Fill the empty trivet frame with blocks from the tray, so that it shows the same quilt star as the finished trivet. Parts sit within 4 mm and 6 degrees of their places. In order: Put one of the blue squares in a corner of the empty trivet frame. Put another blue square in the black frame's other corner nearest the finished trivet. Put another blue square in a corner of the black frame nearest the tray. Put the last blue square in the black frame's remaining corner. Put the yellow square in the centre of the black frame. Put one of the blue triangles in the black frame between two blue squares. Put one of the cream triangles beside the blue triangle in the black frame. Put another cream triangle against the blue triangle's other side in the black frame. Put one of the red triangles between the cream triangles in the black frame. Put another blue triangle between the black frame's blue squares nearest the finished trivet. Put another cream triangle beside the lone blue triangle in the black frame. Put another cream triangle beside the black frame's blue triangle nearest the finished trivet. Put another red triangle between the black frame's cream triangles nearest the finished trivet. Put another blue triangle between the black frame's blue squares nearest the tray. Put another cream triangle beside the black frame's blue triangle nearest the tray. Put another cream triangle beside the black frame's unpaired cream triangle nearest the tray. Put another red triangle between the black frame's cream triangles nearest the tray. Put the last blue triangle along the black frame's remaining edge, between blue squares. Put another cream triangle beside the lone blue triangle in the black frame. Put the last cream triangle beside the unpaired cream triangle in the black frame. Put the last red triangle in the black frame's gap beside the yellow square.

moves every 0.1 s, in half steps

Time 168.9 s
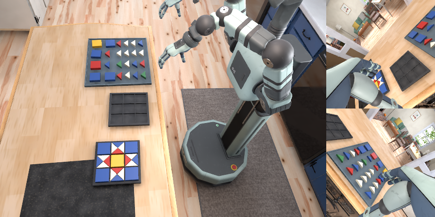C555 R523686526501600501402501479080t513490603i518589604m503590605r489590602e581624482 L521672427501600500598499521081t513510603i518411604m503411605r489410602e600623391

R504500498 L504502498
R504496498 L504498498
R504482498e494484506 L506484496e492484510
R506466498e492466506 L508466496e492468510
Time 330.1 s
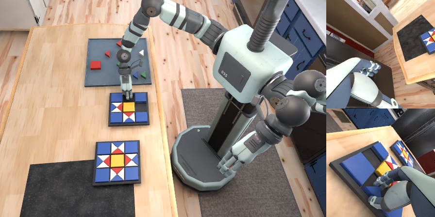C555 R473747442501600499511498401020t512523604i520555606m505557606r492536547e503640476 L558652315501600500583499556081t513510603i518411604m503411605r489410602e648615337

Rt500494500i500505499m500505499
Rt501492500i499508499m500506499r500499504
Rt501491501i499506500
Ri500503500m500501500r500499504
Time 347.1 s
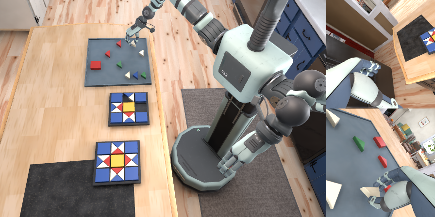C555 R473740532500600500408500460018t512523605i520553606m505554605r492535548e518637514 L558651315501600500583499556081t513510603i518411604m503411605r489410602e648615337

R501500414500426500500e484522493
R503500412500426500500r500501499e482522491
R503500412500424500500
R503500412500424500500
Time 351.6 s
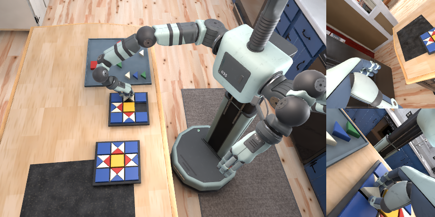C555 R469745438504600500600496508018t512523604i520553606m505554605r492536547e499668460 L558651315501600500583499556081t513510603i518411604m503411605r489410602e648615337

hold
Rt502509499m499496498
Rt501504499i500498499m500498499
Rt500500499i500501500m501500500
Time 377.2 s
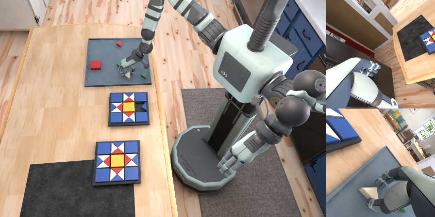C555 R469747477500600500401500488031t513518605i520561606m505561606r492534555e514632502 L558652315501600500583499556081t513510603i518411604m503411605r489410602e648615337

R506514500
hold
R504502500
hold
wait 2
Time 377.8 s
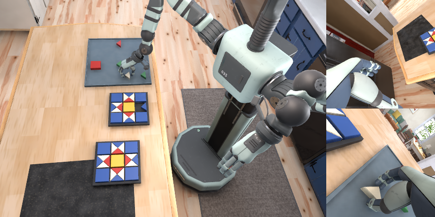C555 R469748477500600500401500488031t513518605i520561606m505561606r492534555e513634502 L558652315501600500583499556081t513510603i518411604m503411605r489410602e648615337

hold
hold
R504500502
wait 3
Rt500504500i499495500m500496500
Rt500505500i499494500m500494500
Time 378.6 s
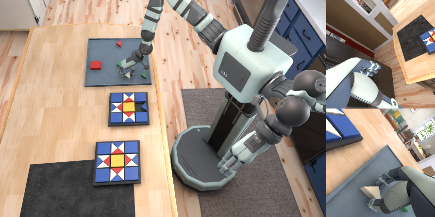C555 R469748477500600500401500488029t513518605i520561606m505560606r492534555e513634503 L558652315501600500583499556081t513510603i518411604m503411605r489410602e648615337

Rt500505500i500494500m500494500
Rt499505500i500494500m500494500
Rt499505500i500494500m500494500
Rt500502499i500498499m500498499
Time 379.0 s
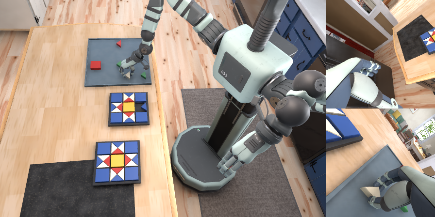C555 R469748477500600500401500488019t513522605i520554606m505554606r492534555e513634503 L558652315501600500583499556081t513510603i518411604m503411605r489410602e648615337

R504500500t501506498i499497499m500498498r500500499
Rt501510497i499497498m500497497r500500497
R504496500
R504490500i499495499m500495499
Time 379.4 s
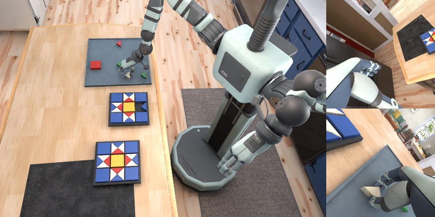C555 R469748477500600500401500488018t513523604i520554605m505554605r492534553e513634502 L558652315501600500583499556081t513510603i518411604m503411605r489410602e648615337

R504480500r500500498
R506472500500502500500r500500498
R508470494500506500500
R509472484500512500500r500500498
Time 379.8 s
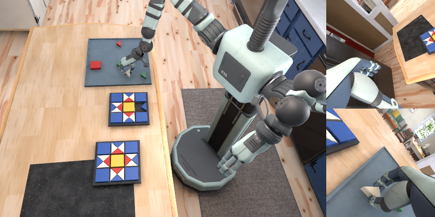C555 R469743476500600500400500490018t513523604i520554606m505554606r492534551e516629501 L558651315501600500583499556081t513510603i518411604m503411605r489410602e648615337

R517480465500524498500
R524490445500540498500m500496498r500500498
R530498429500554498500e459510369
R531502419500562500500e467520353
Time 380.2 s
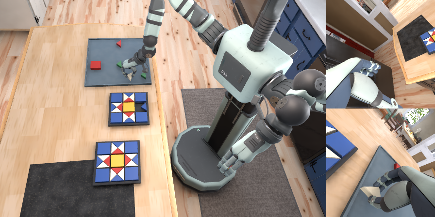C555 R473740466501600500401501516018t513523604i520554606m505554605r492534549e512626482 L558651315501600500583499556081t513510603i518411604m503411605r489410602e648615337

R533502415500566500500r500501499
R537500411500572500500
R539498405500576502500
R541500405500576502500r499501499
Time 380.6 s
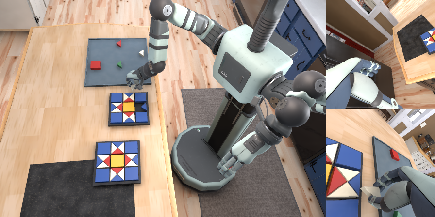C555 R479740448500600500422500562018t513523604i520554606m505554605r492535548e513630451 L558652315501600500583499556081t513510603i518411604m503411605r489410602e648615337

R539502405500576500500
R537502407498574498500
R537502411498570500500
R533504425500560500500
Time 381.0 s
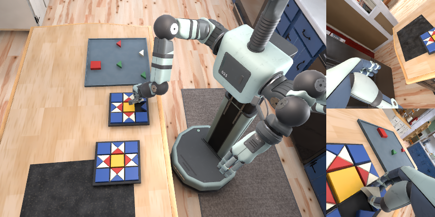C555 R486740428500600500465500594018t513523604i520554606m505554605r491536547e517638434 L558652315501600500583499556081t513510603i518411604m503411605r489410602e648615337

R528506443500546498500
R521506463500530498500
R513506482500516500500
R508506494
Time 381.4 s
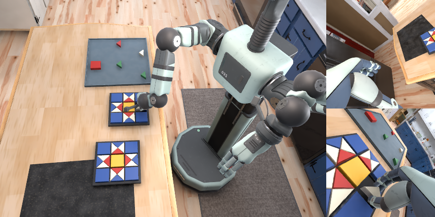C555 R490741419500600500488500599018t513523604i520554606m505554605r491536547e519644427 L558652315501600500583499556081t513510603i518411604m503411605r489410602e648615337

R506504500500502500500
hold
R504502502
hold
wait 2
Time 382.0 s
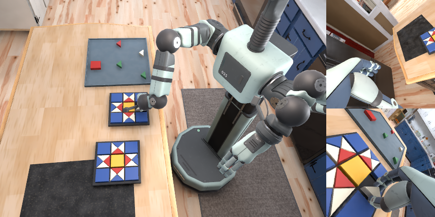C555 R490741418500600500489500599018t513523604i520554606m505554605r491536547e519645427 L558651315501600500583499556081t513510603i518411604m503411605r489410602e648615337

hold
R506502504
hold
hold
R506502504502502502500
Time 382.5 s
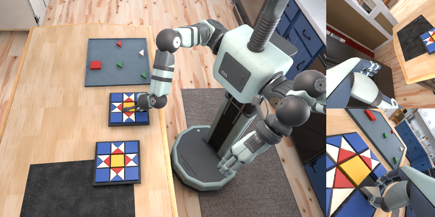C555 R490741419500600500489500599018t513523604i520554606m505554605r491536547e519645427 L558651315501600500583499556081t513510603i518411604m503411605r489410602e648615337

R506506506502504504500
R506510504502504504500
R506512502
R506512502
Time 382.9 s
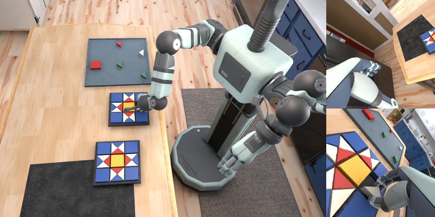C555 R490743419498600502491498600018t513523604i520554606m505554605r491536547e519646426 L558651315501600500583499556081t513510603i518411604m503411605r489410602e648615337

R506510502
R506506504
R506504504
hold
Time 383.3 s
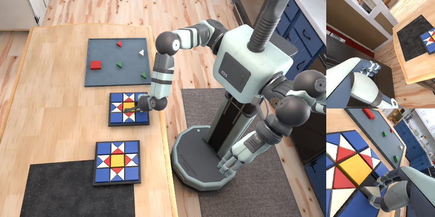C555 R490744420498600502491498600018t513523604i520554606m505554605r491536547e519647426 L558651315501600500583499556081t513510603i518411604m503411605r489410602e648615337

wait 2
Rt501504499i500497499m500498499
Rt499500500i500499500m500499500
Rt500499500i500501500m500501500
hold
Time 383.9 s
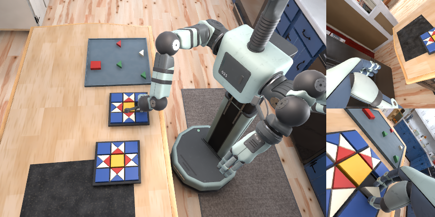C555 R490744420498600501491498600020t513522604i520554606m505554605r491536547e519647426 L558651315501600500583499556081t513510603i518411604m503411605r489410602e648615337

Rt500499500i500501500m500501500
Rt500499500i500502500m500502500
Rt500495500i499506500m500506500
Rt500493500i499507500m500507500r500499504
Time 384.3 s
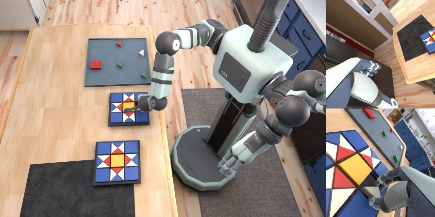C555 R490744420498600501491498600024t513521604i520557606m505557605r491536547e519647426 L558651315501600500583499556081t513510603i518411604m503411605r489410602e648615337

Rt500493500i500504500m500505500r501498505
Rt500495500m500501500r501498506
R506500502t500497500r500499505
R506496502
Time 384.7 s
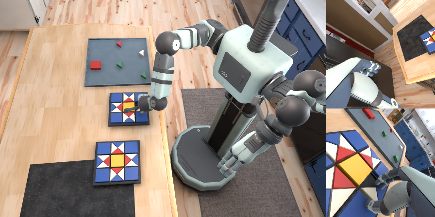C555 R490744420498600502491498600034t513514604i520562606m505561605r492533553e519647426 L558652315501600500583499556081t513510603i518411604m503411605r489410602e648615337

R504492502t500501500
R504490502t500503500
R504490510500498500500t500504500
R503492520500492500500
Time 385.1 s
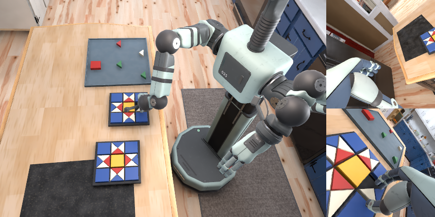C555 R490742420498600501491498600033t513516604i520562606m505561605r491534555e519645427 L558652315501600500583499556081t513510603i518411604m503411605r489410602e648615337

R497496540500482500500
R490500566502470498500
R487500589502462498500
R488500606500454500500
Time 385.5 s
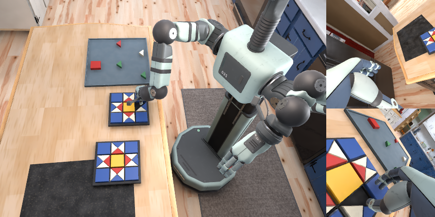C555 R487742433499600502471498596031t513517604i520562606m505561605r491534555e515639436 L558652315501600500583499556081t513510603i518411604m503411605r489410602e648615337

R490500612500450500500
R492500616500448500500
R494500616500448500500
R496500618500448500500
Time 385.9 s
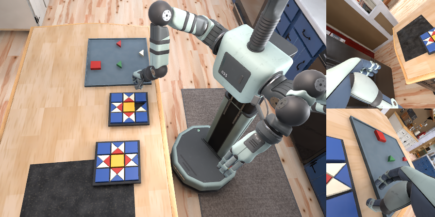C555 R484742454499600501442499581031t513517604i520562606m505561605r491534555e511632453 L558651315501600500583499556081t513510603i518411604m503411605r489410602e648615337

R498500620500448500500
R500500620500448500500
R504500614500452500500
R505498598502458502500
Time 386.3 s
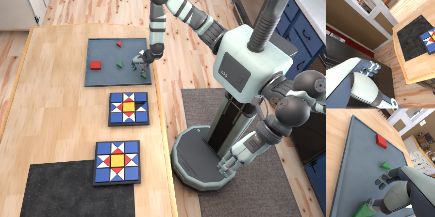C555 R483742482500600500414500551031t513517604i520562606m505561605r491534555e511628485 L558652315501600500583499556081t513510603i518411604m503411605r489410602e648615337

R507498588502462502500e562502666
R511502582502464502500e566500624
R511502582502464500500e555494572
R509500584502464500500e533494535
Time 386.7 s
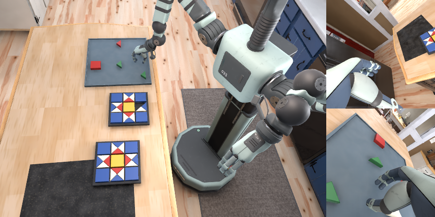C555 R485742500500600500404500526031t513517604i520562606m505561605r491534555e524626511 L558651315501600500583499556081t513510603i518411604m503411605r489410602e648615337

R509498588502464500500e513502518
R511500594500462502500e490516508
R513502584500464502500e474526499
R514506560500474500500e470530495
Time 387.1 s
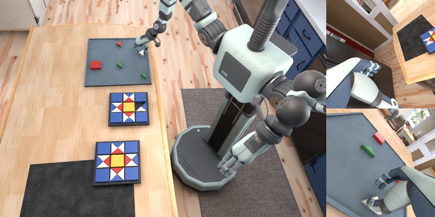C555 R486742516500600500400500504031t513517604i520562606m505561605r491534555e525627513 L558652315501600500583499556081t513510603i518411604m503411605r489410602e647615337

R511506532500486500500e472528493
R508504512e478520493
R506502502500498502500e482514493
hold
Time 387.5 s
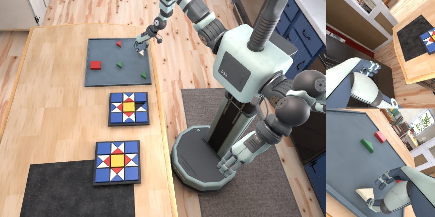C555 R487743523500600500400500494031t513517604i520562606m505561605r491534555e522630512 L558651315501600500583499556081t513510603i518411604m503411605r489410602e648615337

hold
hold
R504508500
R504514500e482520497
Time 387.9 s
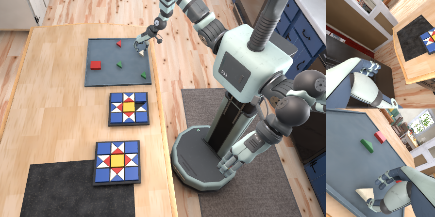C555 R487744523500600500400500494031t513517604i520562606m505561605r491534555e522630512 L558651315501600500583499556081t513510603i518411604m503411605r489410602e648615337

R506518500e478526495
R506518498e480526497
R506518500e484522501
R506514500
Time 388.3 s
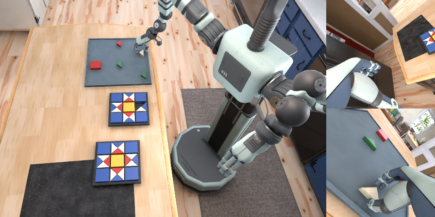C555 R486747523500600500400500494031t513517604i520562606m505561605r491534555e519634512 L558652315501600500583499556081t513510603i518411604m503411605r489410602e648615337

hold
hold
hold
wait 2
R506500498
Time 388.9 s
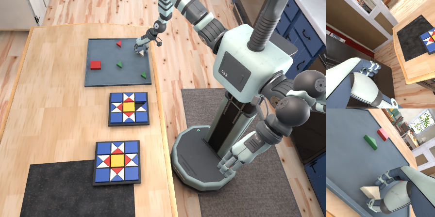C555 R486748523500600500400500494031t513517604i520562606m505561605r491534555e518635513 L558652315501600500583499556081t513510603i518411604m503411605r489410602e648615337

hold
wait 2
Rt500503500i500494499m500496500
Rt500504500i500493499m500495500
Rt500504500i500493500m500495500
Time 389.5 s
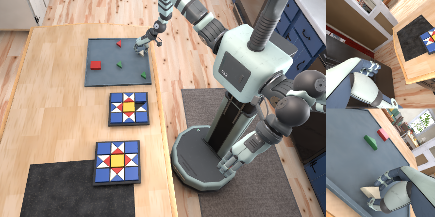C555 R487748523500600500400500494025t513519604i520557605m505558605r491534555e518635513 L558652315501600500583499556081t513510603i518411604m503411605r489410602e648615337

Rt500504500i500495500m500495500
Rt500504500i500495500m500495500
Rt500499500m500495500
Rt500504499i500498499m500499499
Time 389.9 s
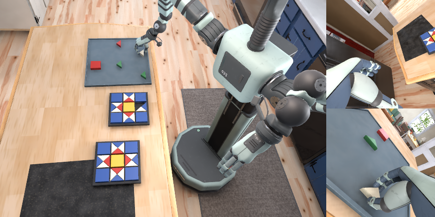C555 R486748523500600500400500494020t513520605i520552606m505553606r491534555e518635513 L558652315501600500583499556081t513510603i518411604m503411605r489410602e648615337

Rt501509498i499497499m500498498r500501498
R506498498t501511497r500500497
R506492498i499496499m500496499
R506482500t500508498i499495498r500500498
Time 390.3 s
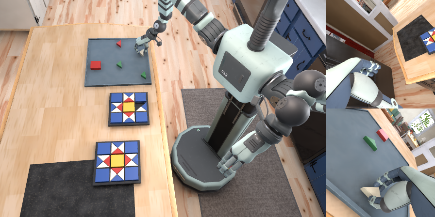C555 R486747523500600500400500494018t513523604i520553606m505554605r491534552e518634512 L558652315501600500583499556081t513510603i518411604m503411605r489410602e648615337

R506474500i499494498r500500498
R506470490500494500500r500500498
R507474476500488498500
R506480454500478500500i499495499m500496498r500501498
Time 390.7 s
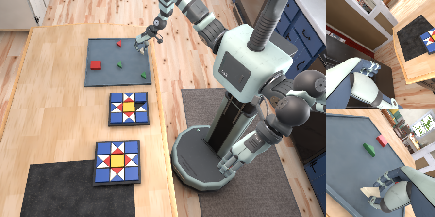C555 R486742520500600500400500491018t513523604i520552605m505554605r491534550e519629508 L558652315501600500583499556081t513510603i518411604m503411605r489410602e648615337

R507490426500464500500
R508498400500450500500
R510500382500440500500r500501498
R509500372500436500500
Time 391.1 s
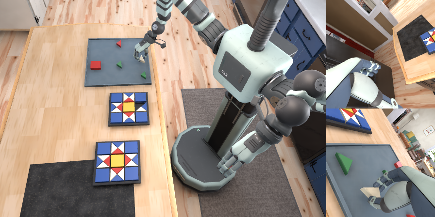C555 R487740497500600500412500453018t513523604i520552606m505553605r491535548e518627503 L558651315501600500583499556081t513510603i518411604m503411605r489410602e648615337

R509500366500434500500
R509502368500434500500
R509500366498434498500
R509500368500434498500
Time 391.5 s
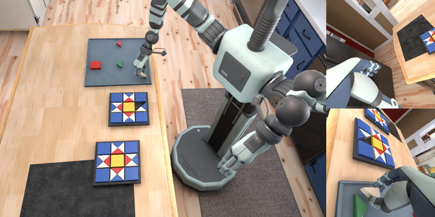C555 R488740473500600500439501421018t513523604i520552606m505553605r491536547e514626491 L558652315501600500583499556081t513510603i518411604m503411605r489410602e648615337

R507500368500434500500
R507500368498436500500
R509500370498438500500
R510500380498442500500
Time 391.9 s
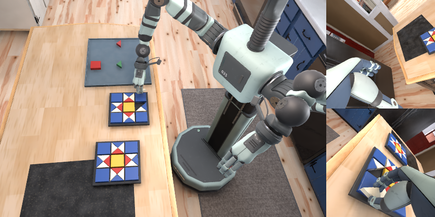C555 R488740445501600501482501402018t513523604i520552606m505553605r491536547e510627474 L558652315501600500583499556081t513510603i518411604m503411605r489410602e648615337

R508502400498450500500
R507504426500464500500
R504506454500478500500
R503506478498490500500
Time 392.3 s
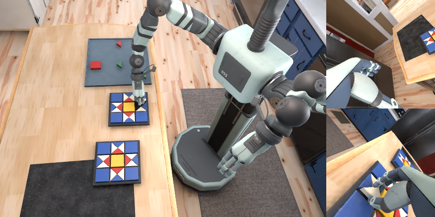C555 R489741428501600501511501401018t513523604i520552606m505553605r491536547e510630462 L558652315501600500583499556081t513510603i518411604m503411605r489410602e648615337

R504504494498496502500
hold
R504502500
hold
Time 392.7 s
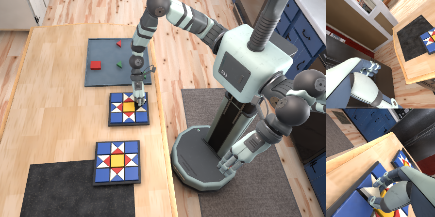C555 R489742428500600500511500401018t513523604i520552606m505553605r491536547e509630462 L558651315501600500583499556081t513510603i518411604m503411605r489410602e648615337

hold
hold
R506502498498504498500
R506504498498506496500
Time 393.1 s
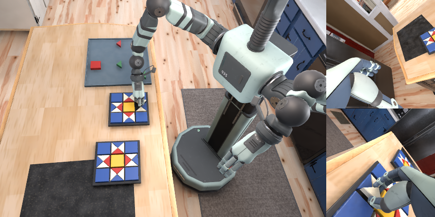C555 R489742427501600499510499400018t513523604i520552606m505553605r491536547e509631462 L558652315501600500583499556081t513510603i518411604m503411605r489410602e648615337

R506508498
R504510498500502500500
R504512498
R504510498
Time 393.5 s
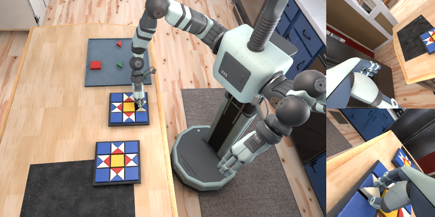C555 R489744427502600499508499400018t513523604i520552606m505553605r491536547e508632462 L558652315501600500583499556081t513510603i518411604m503411605r489410602e648615337

R506506498
hold
hold
hold
Rt501504499i500497499m500498499
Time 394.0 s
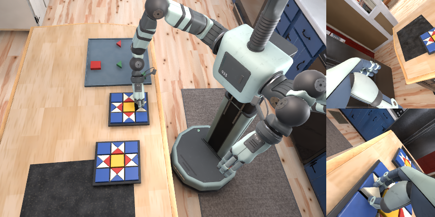C555 R489745427502600499508499400018t513523604i520552606m505553605r491536547e508633462 L558652315501600500583499556081t513510603i518411604m503411605r489410602e648615337

Rt501500500i500499500m500499500
Rt500499500i500501500m500501500
hold
Rt500499500i500502500m500502500
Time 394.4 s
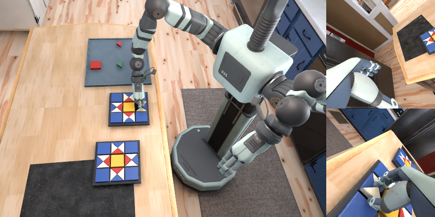C555 R489745427502600499508499400020t513521604i520553606m505555605r491536547e508633462 L558652315501600500583499556081t513510603i518411604m503411605r489410602e648615337

hold
Rt500495500i500506500m500506500
Ri500507500r500499504
Rt500497500
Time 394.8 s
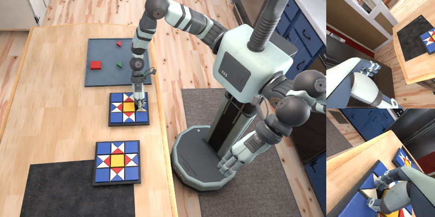C555 R489745427502600499508499400029t513517604i520559606m505559605r491535548e508633462 L558652315501600500583499556081t513510603i518411604m503411605r489410602e648615337

Rt500501500r500499505
Rt500501500r500499505
R506496500
R506492500
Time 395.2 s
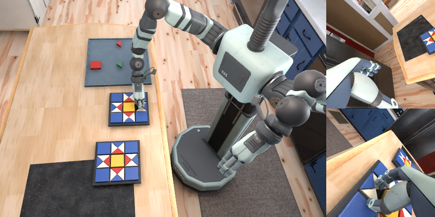C555 R489744427502600499508499400031t513517604i520561606m505561605r491534554e508633462 L558652315501600500583499556081t513510603i518411604m503411605r489410602e648615337

R504488500
R502488506500504500500
R499492518500508500500
R491496540500516500500
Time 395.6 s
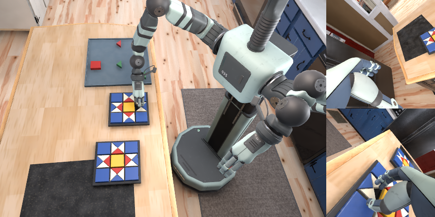C555 R489742428502600499506499400031t513517604i520561606m505561605r491534555e509630464 L558652315501600500583499556081t513510603i518411604m503411605r489410602e648615337

R482498567500526500500
R473500591500536502500
R468500607500542502500
R466500615500544500500
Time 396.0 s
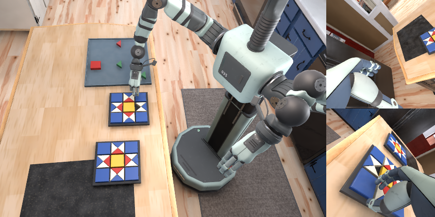C555 R483742447501600499481499402031t513517604i520561606m505561605r491534555e509629476 L558651315501600500583499556081t513510603i518411604m503411605r489410602e648615337

R466500617502546500500
R464500617502548500500
R464500617502548502500
R464500619500546502500
